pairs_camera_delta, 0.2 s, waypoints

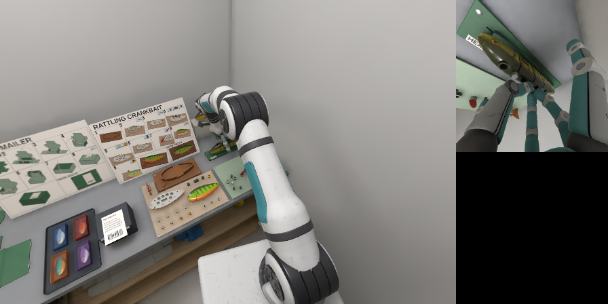R -4 -80 1028, 36 50 79, 84 -54 -4, 7, tips 0 -11 147, 89 -29 145, 7 10 146, -7 10 147, -89 -29 145. Base. Camera 814, 0 -65 -76

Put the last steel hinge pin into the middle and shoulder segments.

position x=+0 y=+1 z=+1 rotation rx=+0.0 ry=+0.0 rz=+0.0 grip=+1 thumb thumb_x=+0 thumb_y=+0 thumb_z=+0 index index_x=+0 index_y=+0 index_z=+0 middle middle_x=+0 middle_y=+0 middle_z=-1 ring ring_x=-1 ring_y=+0 ring_z=+0 little little_x=+0 little_y=+0 little_z=+0 | base forward=+0 left=+0 turn_left=+0.0
